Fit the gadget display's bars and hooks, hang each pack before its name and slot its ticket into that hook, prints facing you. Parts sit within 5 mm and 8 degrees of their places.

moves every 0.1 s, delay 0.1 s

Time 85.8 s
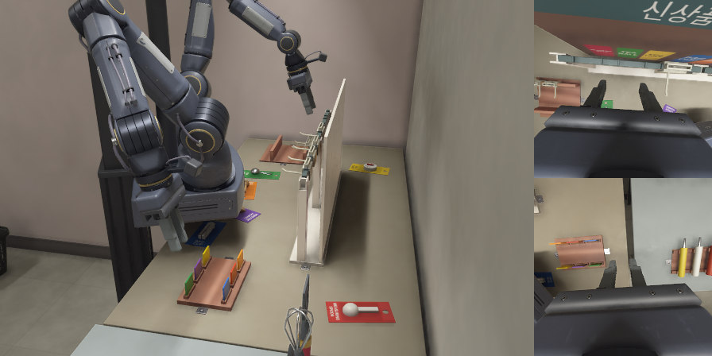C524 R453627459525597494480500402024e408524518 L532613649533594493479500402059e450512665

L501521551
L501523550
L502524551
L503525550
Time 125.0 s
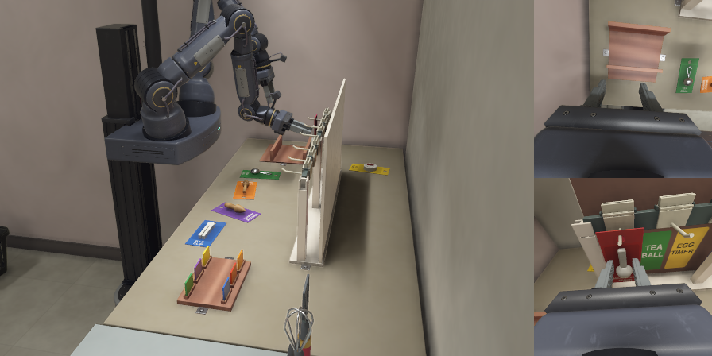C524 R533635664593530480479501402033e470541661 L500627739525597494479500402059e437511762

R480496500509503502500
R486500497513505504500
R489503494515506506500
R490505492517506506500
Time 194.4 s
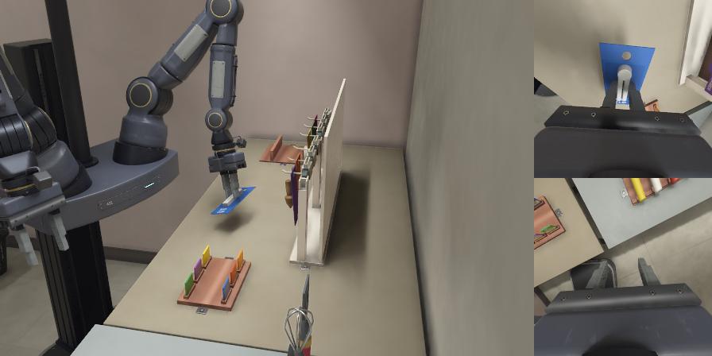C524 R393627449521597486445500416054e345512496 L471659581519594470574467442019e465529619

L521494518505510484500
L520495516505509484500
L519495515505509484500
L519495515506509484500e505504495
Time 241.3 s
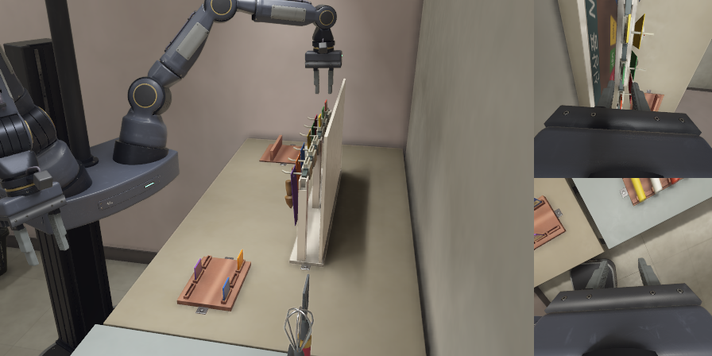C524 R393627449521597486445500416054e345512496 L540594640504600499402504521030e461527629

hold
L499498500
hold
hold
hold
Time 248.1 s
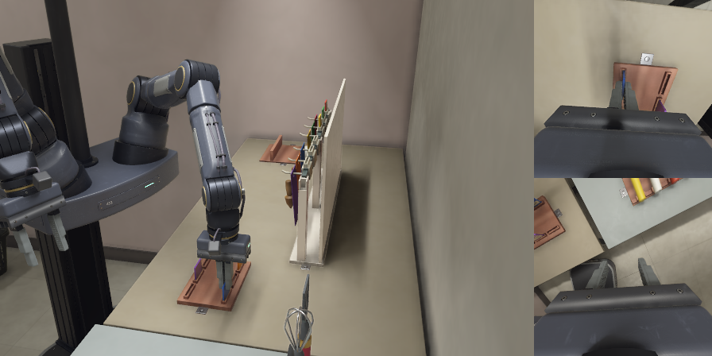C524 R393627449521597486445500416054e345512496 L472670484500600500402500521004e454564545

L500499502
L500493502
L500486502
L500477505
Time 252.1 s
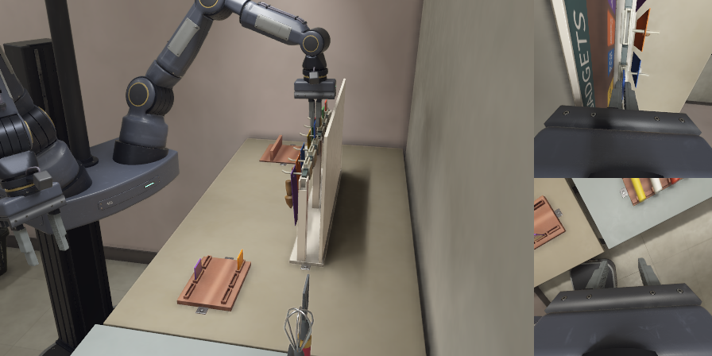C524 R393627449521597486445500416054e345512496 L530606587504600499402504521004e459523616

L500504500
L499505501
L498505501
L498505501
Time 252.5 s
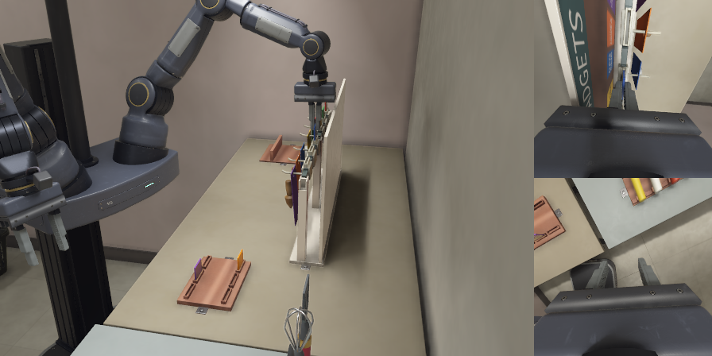C524 R393627449521597486445500416054e345512496 L530609586503600499402504521004e459524616

L499504501
L499503500
L499501500
hold
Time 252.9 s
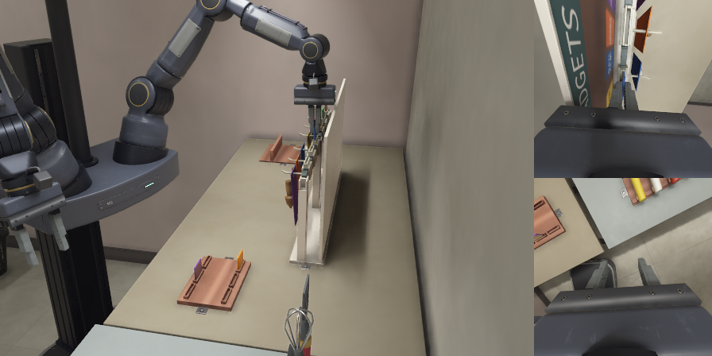C524 R393627449521597486445500416054e345512496 L530610586504600499402504521004e460524616

hold
L499499501500499500518
hold
L499499500500500500500
hold
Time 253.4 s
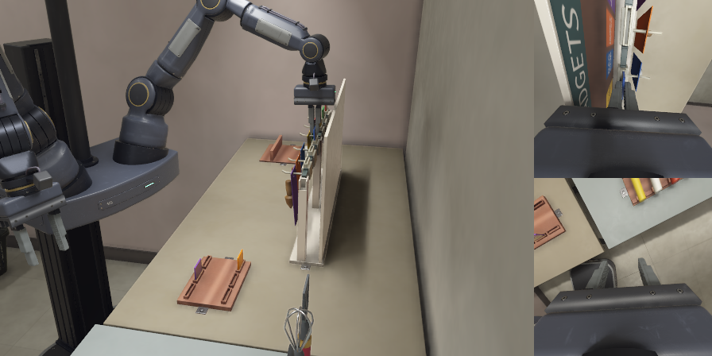C524 R393627449521597486445500416054e345512496 L530610586503600499402504520006e460524616

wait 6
L499500501
L499500502
hold
hold
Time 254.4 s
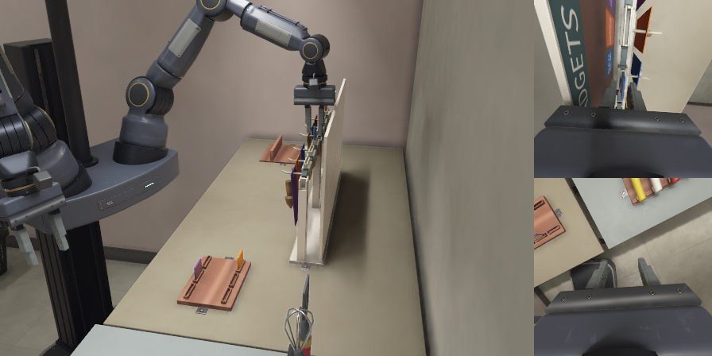C524 R393627449521597486445500416054e345512496 L530610586503600499402504520022e460524616

hold
L499496500
L499490500
L497483498
L494479493
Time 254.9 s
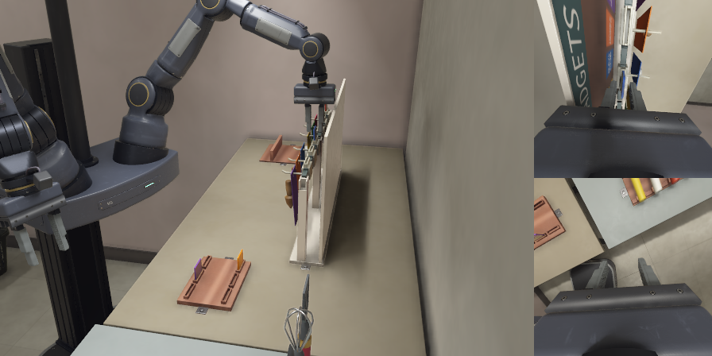C524 R393627449521597486445500416054e345512496 L530609587503600499402504520022e459524616

L488481484
L479489471
L471497461
L466505457
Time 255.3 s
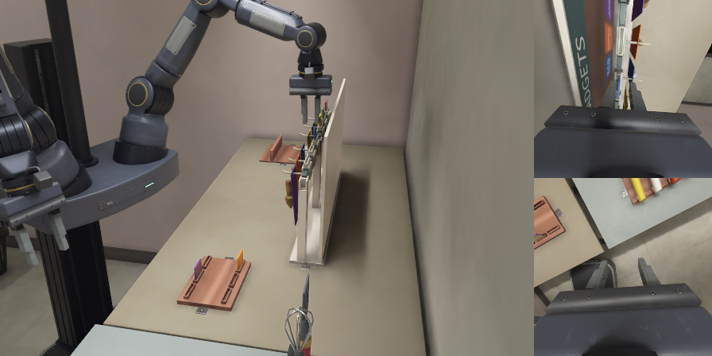C524 R393627449521597486445500416054e345512496 L525602580504600499402504520022e456521615

L464512458
L463517458500501501500
L463519459
L464521461
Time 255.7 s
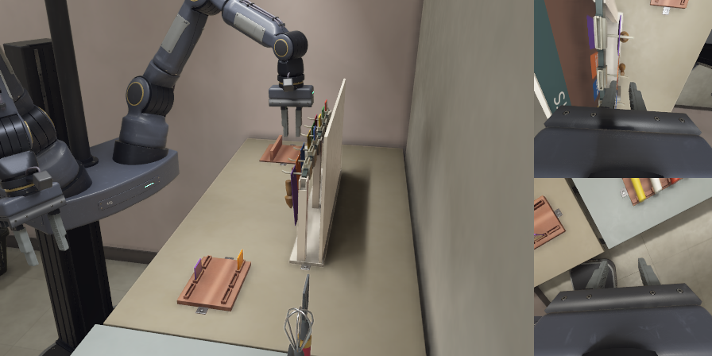C524 R393627449521597486445500416054e345512496 L510606562503600499402503521022e453519610

L463523461
L463525462500500501500
L463526463
L464527464
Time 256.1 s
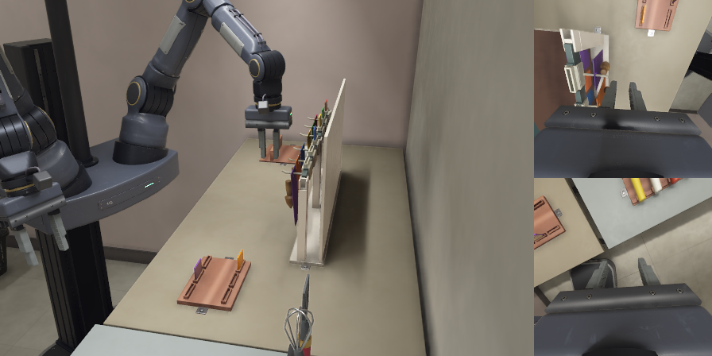C524 R393627449521597486445500416054e345512496 L495616545502600500402502521022e453520601

L464528464
L465529465
L466529467500500501500
L465531467
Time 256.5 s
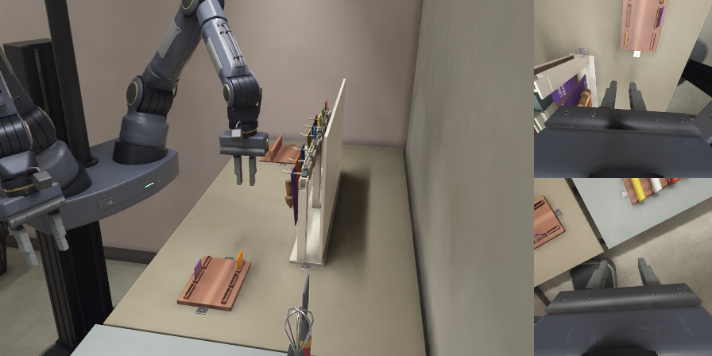C524 R393627449521597486445500416054e345512496 L481628530502600500402502521022e453523588

L466531468
L466532469
L466534469499500501500
L467535470
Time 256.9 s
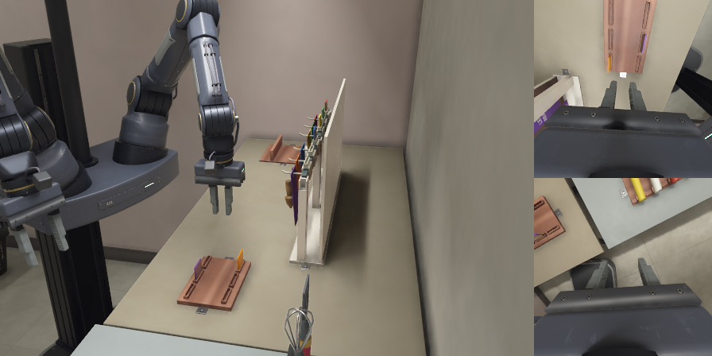C524 R393627449521597486445500416054e345512496 L467641516501600500402501521022e452530572

L471536474
L478536481
L487533489
L495525496500499500500
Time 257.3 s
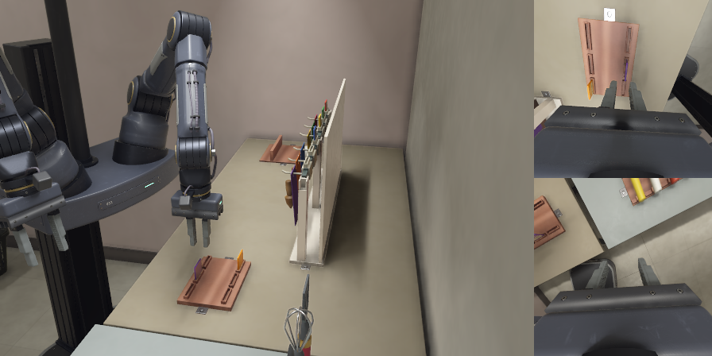C524 R393627449521597486445500416054e345512496 L454657505500600500402500521022e448540557

L499515500
L500506502
L500501502
hold
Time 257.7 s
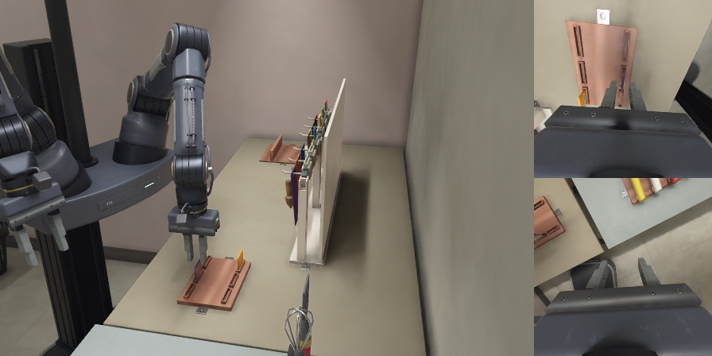C524 R393627449521597486445500416054e345512496 L453664504500600501402500520022e448545552

hold
L500503501499501501500
L500508501
L500512501
L500511501500500500497
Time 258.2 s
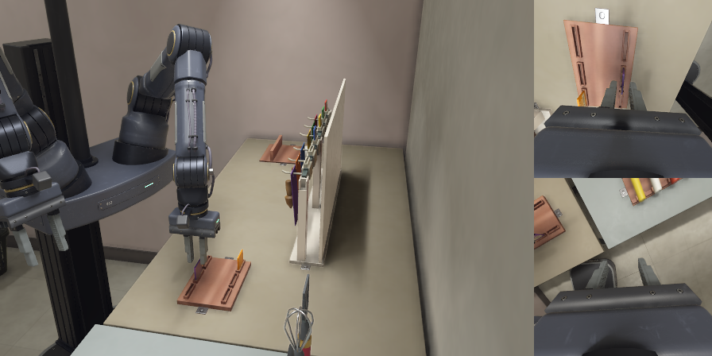C524 R393627449521597486445500416054e345512496 L453666504499600500402500521022e449546552

L500507501
L500502501
hold
L499500501500500500497
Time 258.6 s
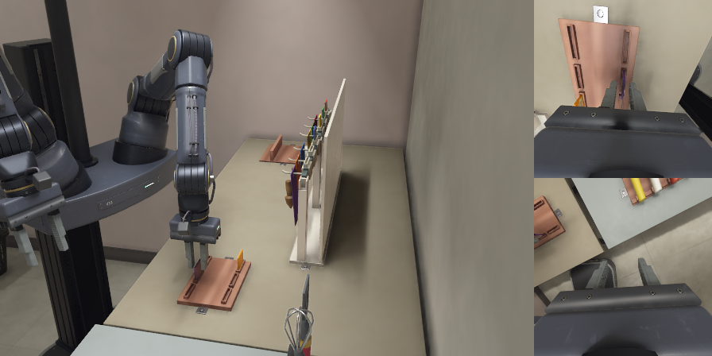C524 R393627449521597486445500416054e345512496 L453669504499600500402499521021e449548551

L499500501500500500497
hold
L500499501500500500497
hold
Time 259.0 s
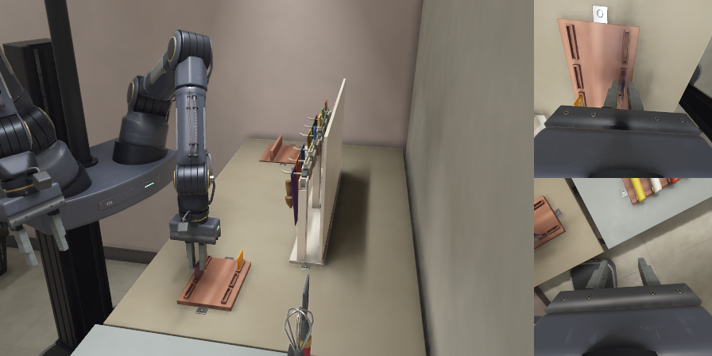C524 R393627449521597486445500416054e345512496 L453670504499600500402499521016e449548551

L500499501499500500497
hold
L500499502500500500497
hold
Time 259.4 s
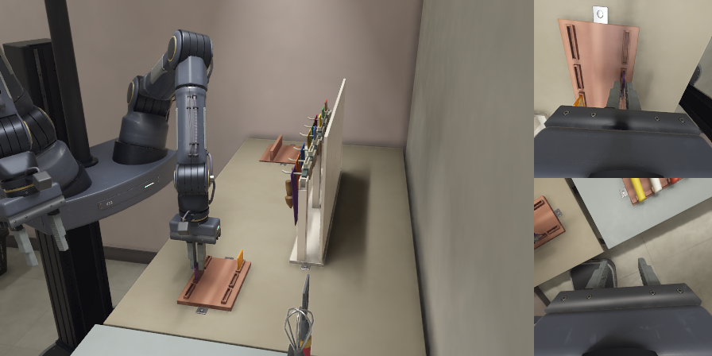C524 R393627449521597486445500416054e345512496 L453670504499600499402500521010e450548551

L499499501500500500497
hold
hold
L500494501500500500507
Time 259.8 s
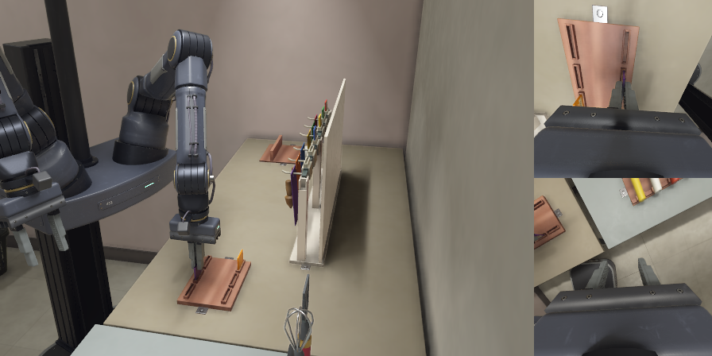C524 R393627449521597486445500416054e345512496 L453670504499600500402499521004e449548551

L501486501
L503476502
L508469505
L519464509500500499500
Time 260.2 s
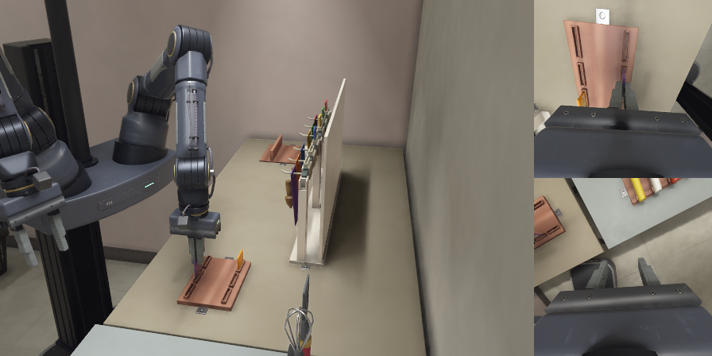C524 R393627449521597486445500416054e345512496 L454665504499600500402499521004e449545553

L528464513
L533463517
L535462518
L535462519499500499500
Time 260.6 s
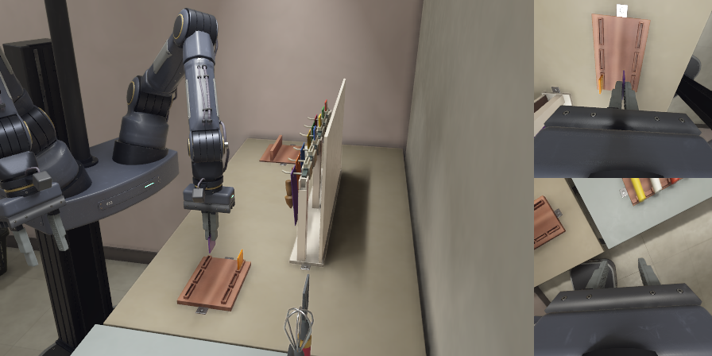C524 R393627449521597486445500416054e345512496 L464650508500600500402500521004e453536564

L535464520
L536464522
L535464522
L536464522
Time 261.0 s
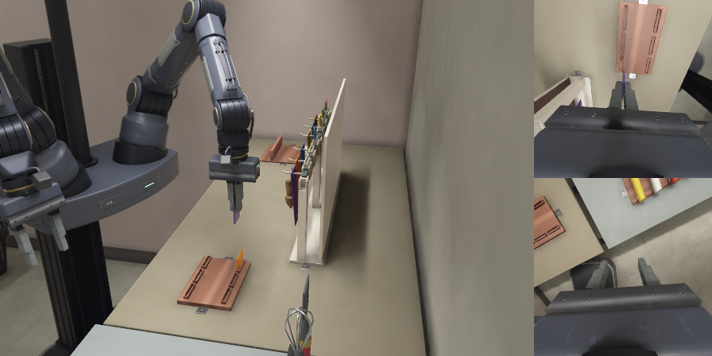C524 R393627449521597486445500416054e345512496 L479634516501600499402501521004e456530577

L535465522500500499500
L536466524
L536466524
L536468524
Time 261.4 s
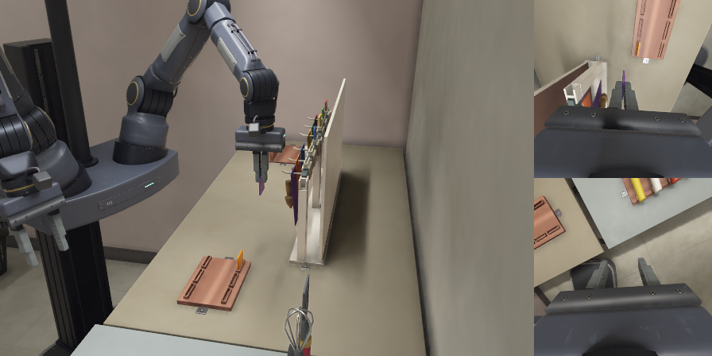C524 R393627449521597486445500416054e345512496 L494619525502600498402502521004e458526587

L537468525500500499500
L537471526
L536476525
L531486522500499499500
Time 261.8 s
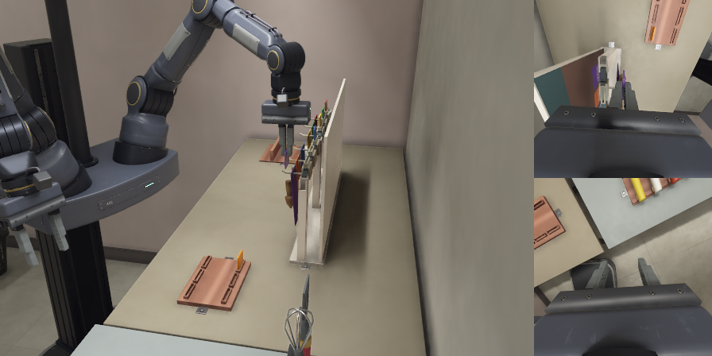C524 R393627449521597486445500416054e345512496 L510606535502600498402502521004e460526594

L523497517
L512506509500500499500
L505510503
L500508501
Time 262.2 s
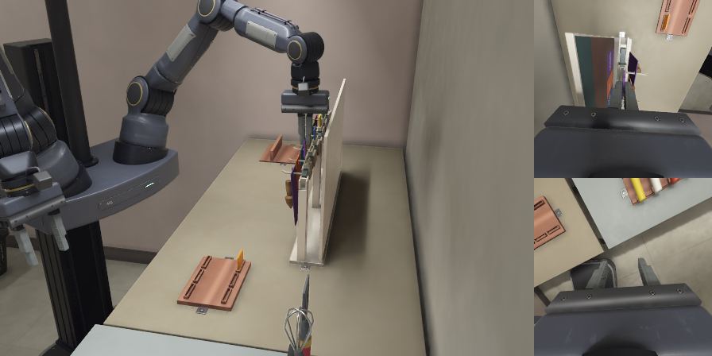C524 R393627449521597486445500416054e345512496 L520604542503600498402503520004e463528596

hold
L499499501
hold
hold
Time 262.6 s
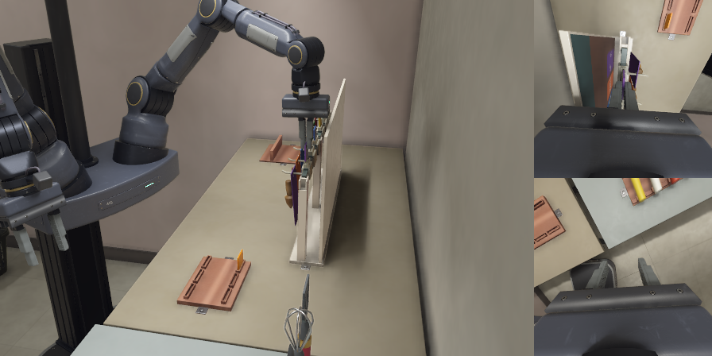C524 R393627449521597486445500416054e345512496 L520606542503600498402504521004e463528596

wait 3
L500501501
L500502501
L500504501
L500505500
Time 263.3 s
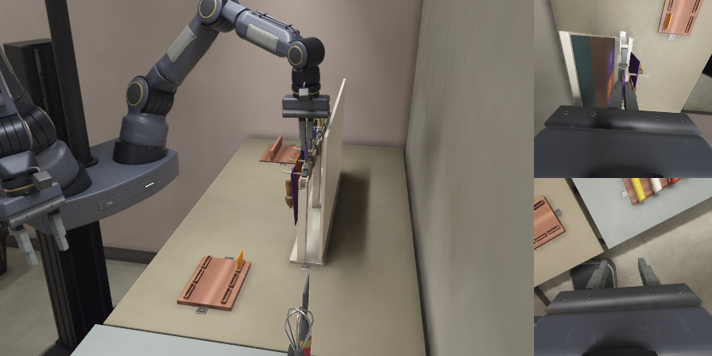C524 R393627449521597486445500416054e345512496 L521607542503600498402504521004e463529596

L499506501
L499505501
L499499501
hold
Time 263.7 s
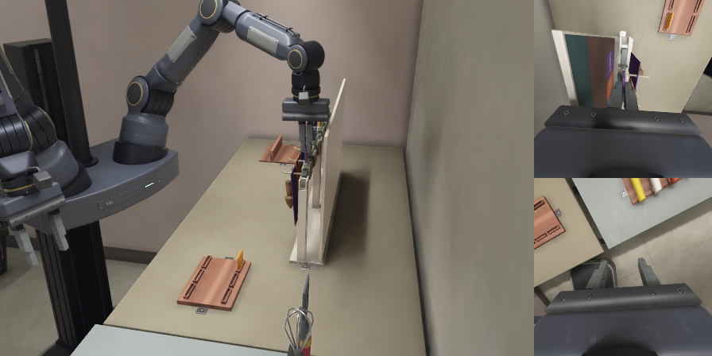C524 R393627449521597486445500416054e345512496 L520609542503600498402504521004e464529595

hold
hold
hold
hold
